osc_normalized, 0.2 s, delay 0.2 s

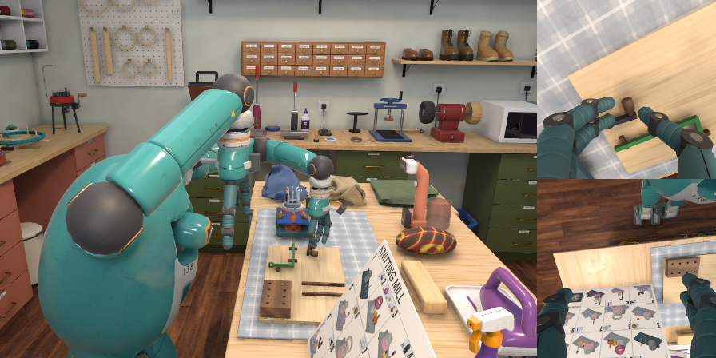R 307 -257 1218, 0 0 -100, 0 100 0, 126, tips 0 -75 146, 12 74 147, -12 74 147. L 478 236 953, 0 -1 -100, -44 -90 0, 28, tips 0 23 145, 12 -22 147, -12 -22 147. Base. Camera 435 -990 1540, -9 95 -30, 100 9 1

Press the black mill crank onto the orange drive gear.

[0.000, 0.000, 0.000, 0.000, 0.000, 0.000, -1.00, 0.000, 0.000, 0.000, 0.000, 0.000, 0.000, 0.000, 0.000, 0.000, 0.000, -0.010, -0.036, 0.001, 0.001, 0.024, 0.56, 0.000, 0.000, 0.000, 0.000, 0.000, 0.000, 0.000, 0.000, 0.000, 0.000, 0.000, 0.000]
